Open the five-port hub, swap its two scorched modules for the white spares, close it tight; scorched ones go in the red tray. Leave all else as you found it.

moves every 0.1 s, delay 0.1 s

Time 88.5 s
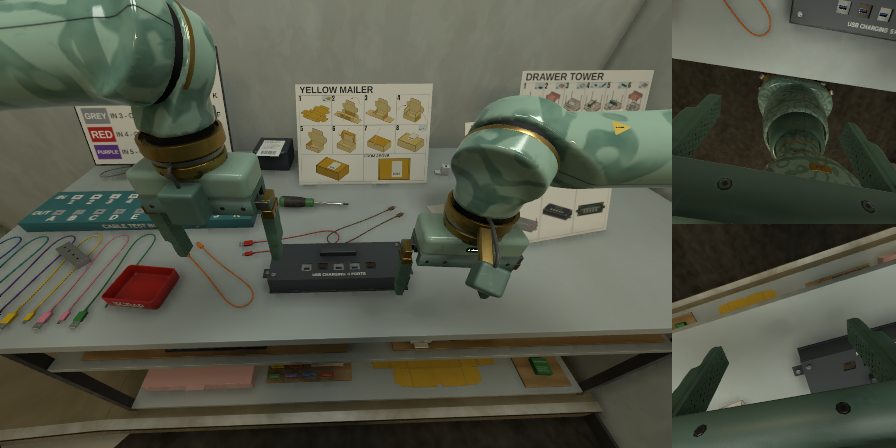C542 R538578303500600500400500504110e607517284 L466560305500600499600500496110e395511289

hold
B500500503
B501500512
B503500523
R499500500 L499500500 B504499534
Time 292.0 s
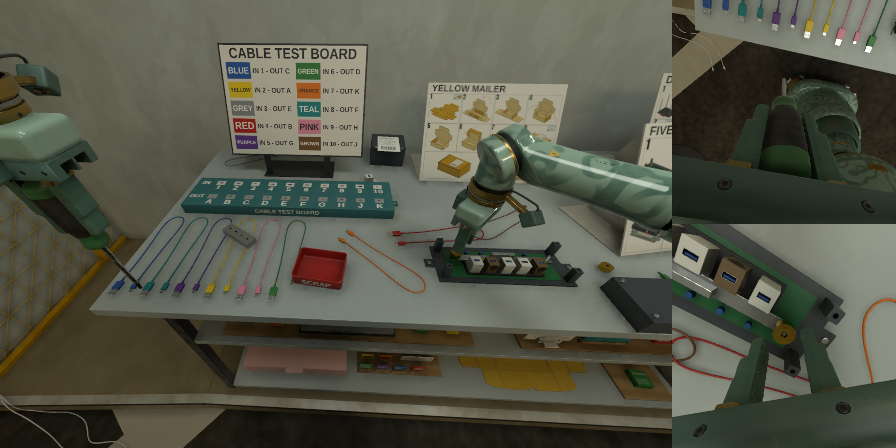C542 R568600346500600500419500441031e609541286 L423551307500600500600500494029e371513260

R499501500500532500500
R499501500500527500500e496528499
R499501500500524500500e492545498
R501502500500514500500
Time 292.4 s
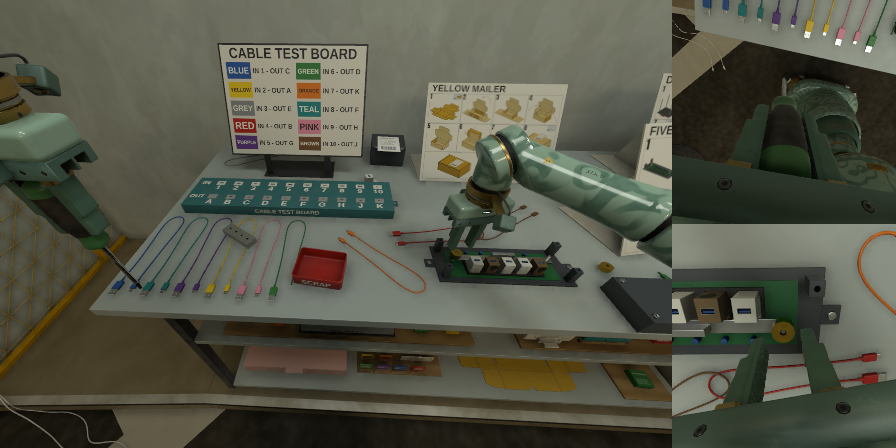C542 R568601347500600500401500487031e608548286 L424551307500600500600500494029e371513260

hold
R500499499
R500499499500500500500
R500502499e499505499
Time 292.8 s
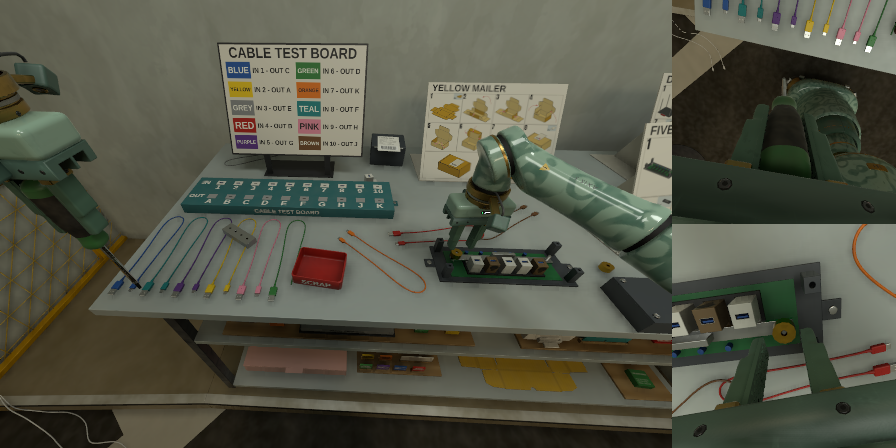C542 R568601347500600500400500495031e607555286 L423550307500600500600500494029e371513260

R500512499e497513498
R500520498e497516497
R500517499e498512497
R499509499
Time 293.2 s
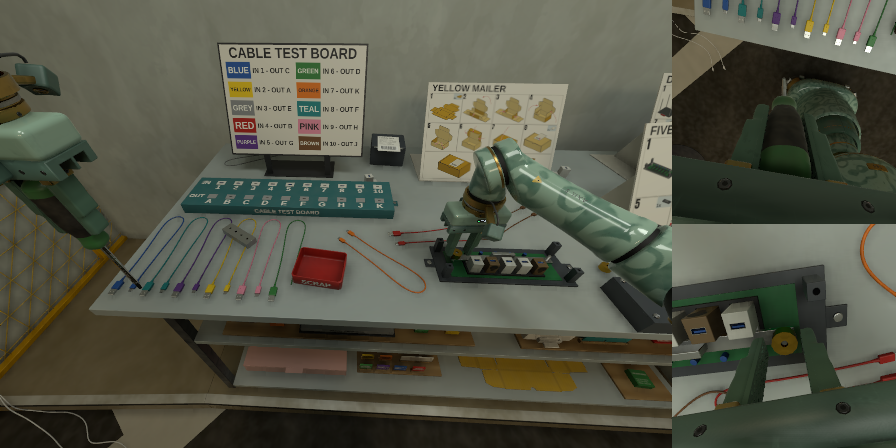C542 R568607346500600500400500496031e606560285 L423550307500600500600500494029e371513259

hold
hold
R500500500500500500469
hold
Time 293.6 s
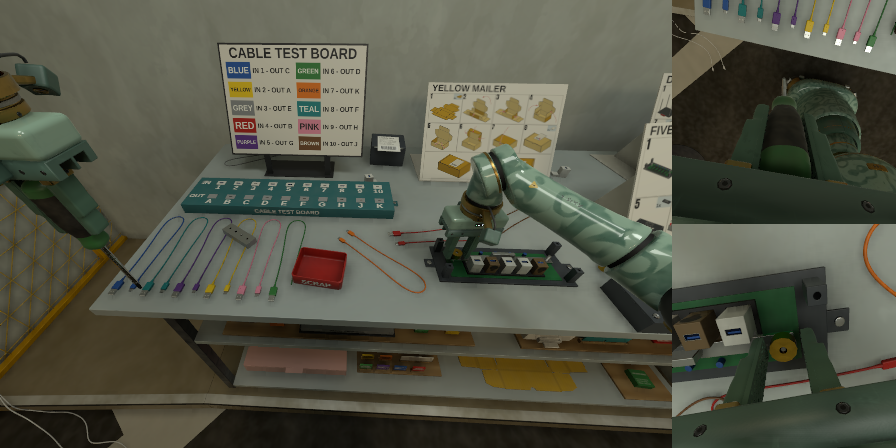C542 R568608346500600500400500496027e605561285 L423550307500600500600500494029e371513259

hold
hold
R500500499500495500500
R500500499500475500500
R500500500500455500500
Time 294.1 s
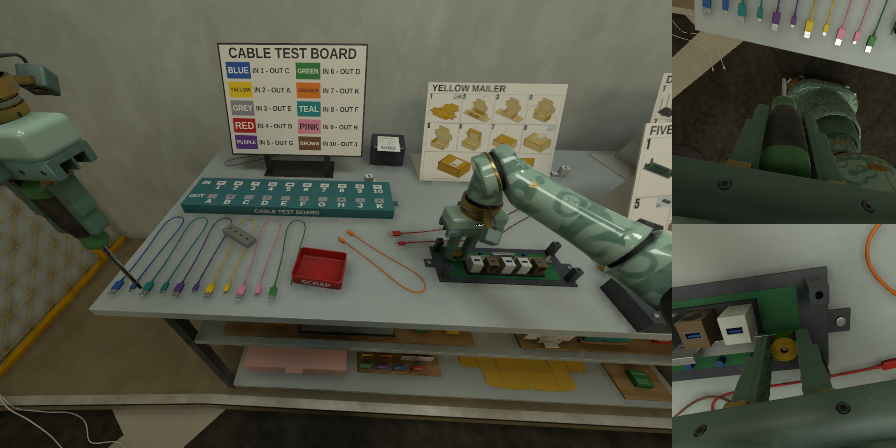C542 R568608346500600500400500493023e605561285 L423550307500600500600500494029e371513259

R499500500500447500500
R499500499500446500500
R499500499499445500500
R499500499499445500500
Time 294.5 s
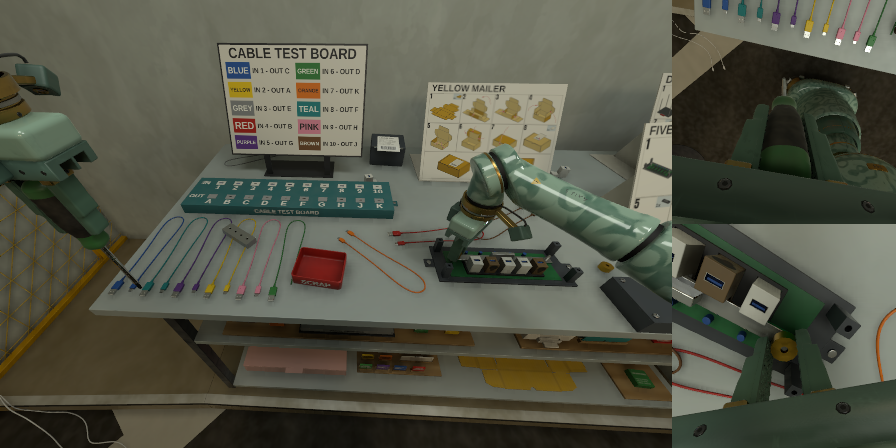C542 R568608347500600500432500426023e607556285 L423550307500600500600500494029e371513260

R499500499500445500500
R499500499499446500500
R499500498499446500500
R499500498499446500500
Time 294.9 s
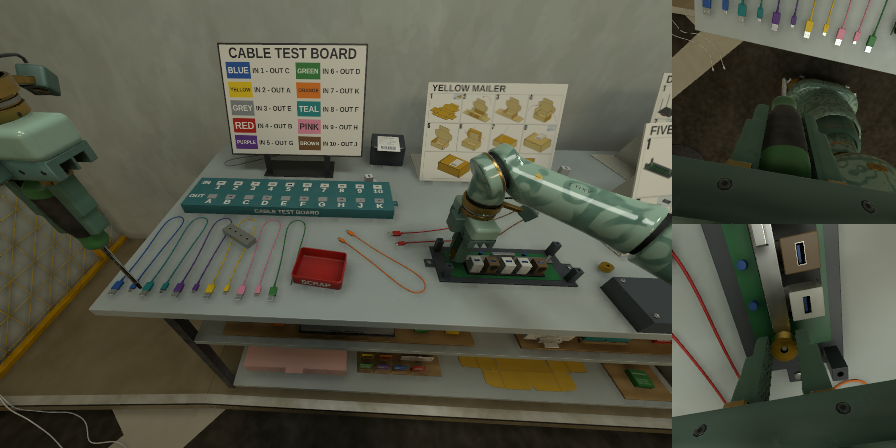C542 R568608347500600500510500401023e608552286 L423550307500600500600500494029e371513259

R499500498499446500500
R499500497499445500500
R499500497499445500500
R499500497499446500500
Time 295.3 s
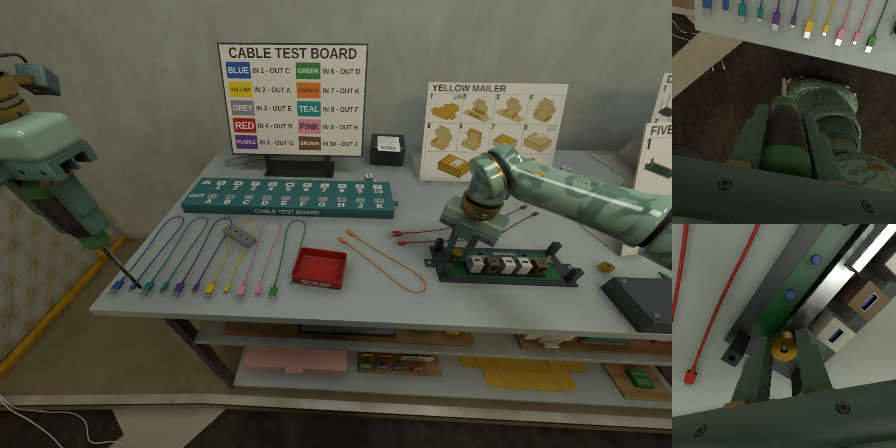C542 R568608347500600501581501441023e608547286 L423550307500600500600500494029e371513259

R500500497499446500500
R500500497499445499500
R500500497499446499500
R500500497499446499500
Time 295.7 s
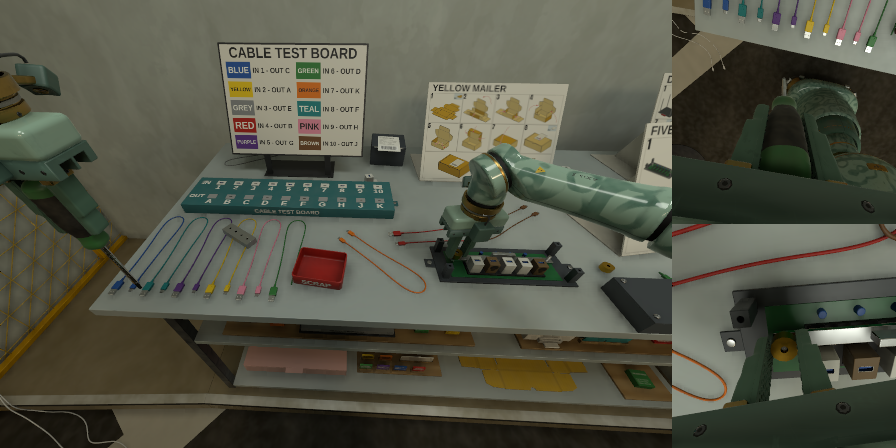C542 R568608347499600501598500521023e608544287 L423550307500600500600500494029e371513259

R501500497499446499500
R501500497499446499500
R501500497499446499500
R502500497499446499500
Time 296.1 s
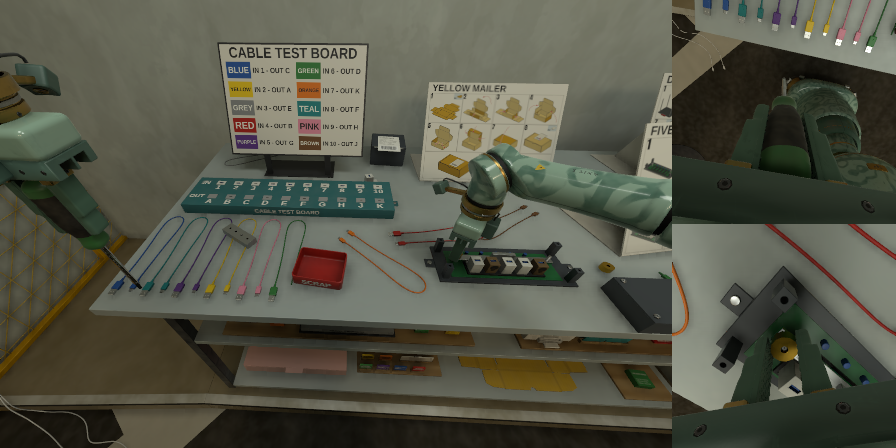C542 R568608347499600501550500586023e608540287 L424550307500600500600500494029e371513259

R502500498499446499500
R502500498499446499500
R502500498499446499500
R502500498499446499500
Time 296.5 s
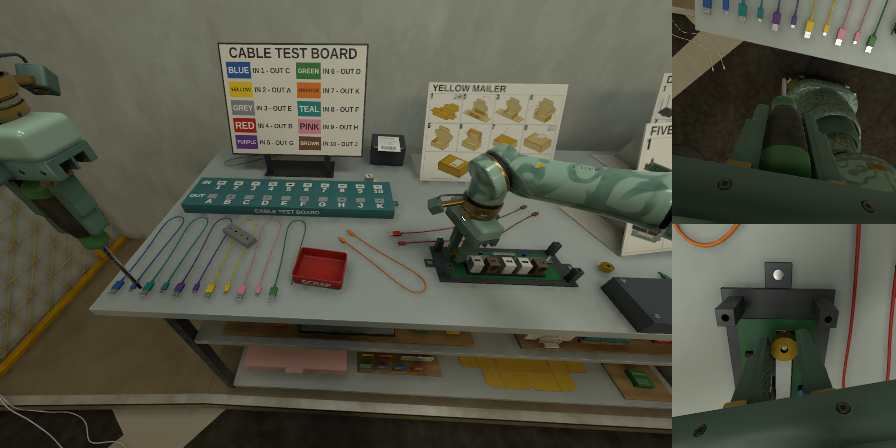C542 R568608347499600501470499595023e608538288 L424550307500600500600500494029e371513259

R502500499499446499500
R502500499499446499500
R502500499499445499500
R502500499499451499500
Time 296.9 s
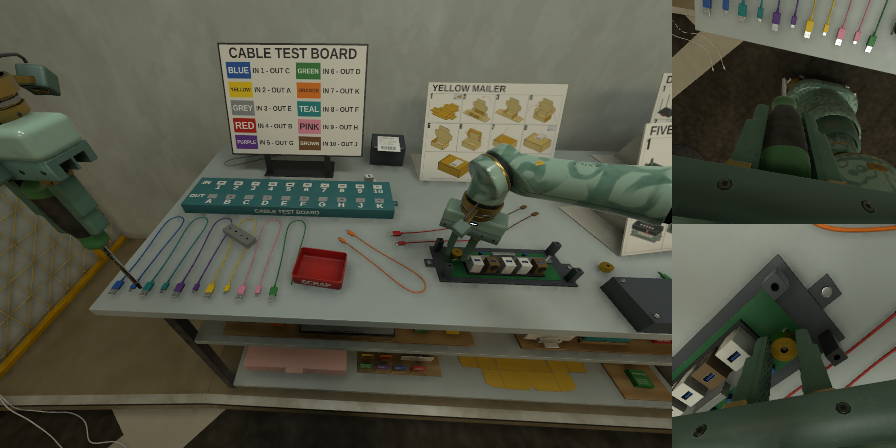C542 R568608347499600501409499541023e607535288 L424550307500600500600500494029e371513260

R501500499500471499500
R501500499500491499500
hold
hold
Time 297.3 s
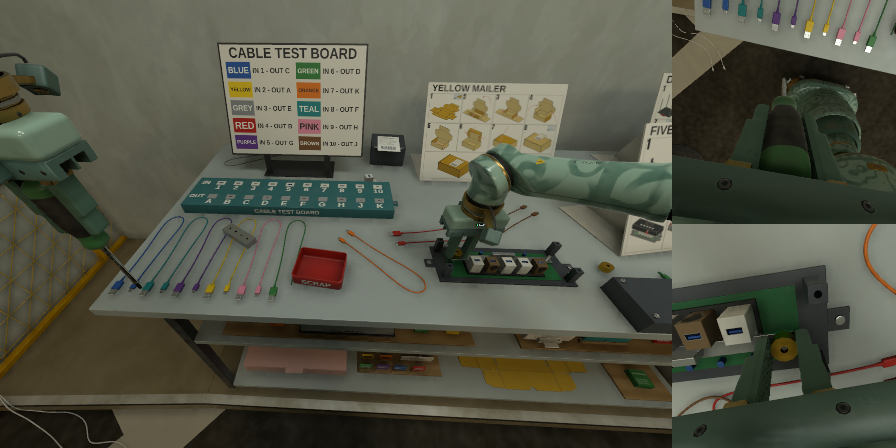C542 R568608346499600500400499496023e607534288 L423550307500600500600500494029e371513259

R501500499500500499510
R501500499500500499505
hold
hold
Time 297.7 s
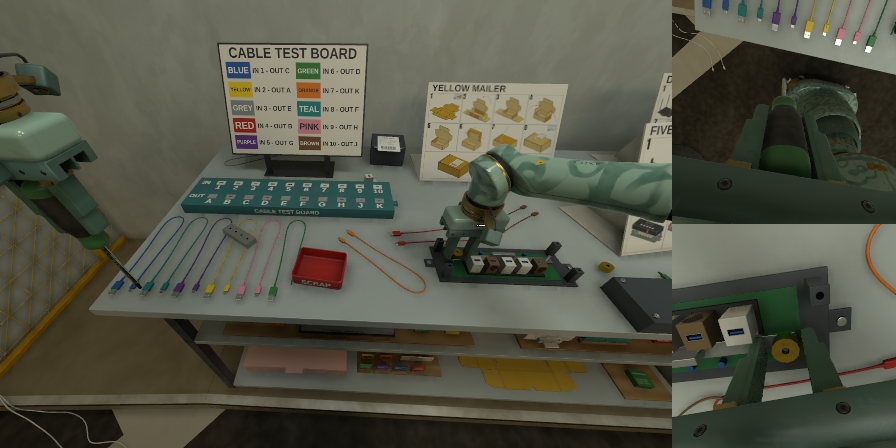C542 R568608346500600500400500496031e607534288 L423550307500600500600500494029e371513259

R500497500
R500491500
R500487500500505500503
R500490499500525500500
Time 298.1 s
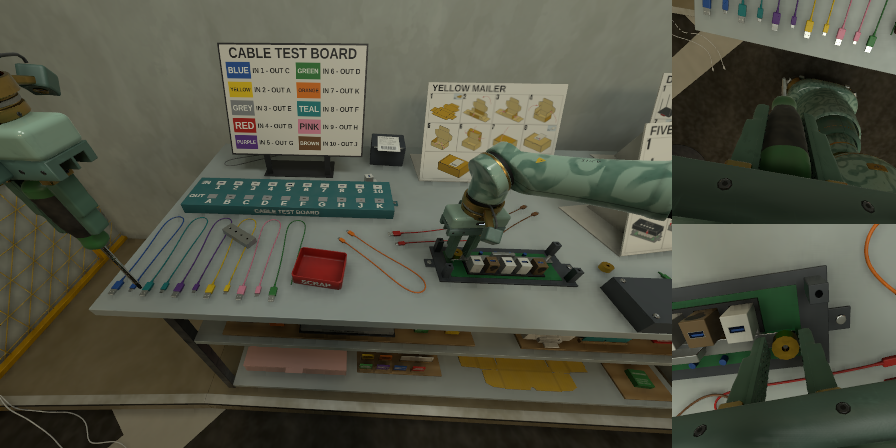C542 R568607346500600500400500496028e607533288 L423550307500600500600500494029e371513259

R500495499500545500500
R500498500500553500500
R500500500500554500500
R500500500501554500500
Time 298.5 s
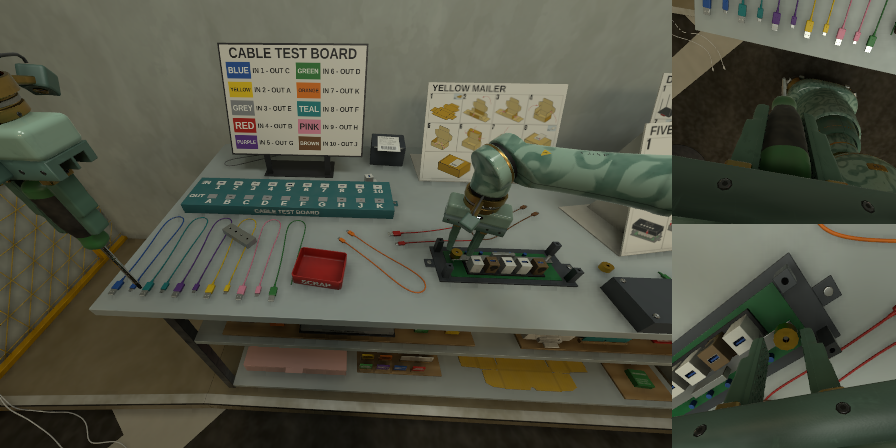C542 R568604346500600500414500551031e607533288 L423550307500600500600500494029e371513259

R500499499501555500500
R500499499501555500500
R500500499501555500500
R500500500501554500500
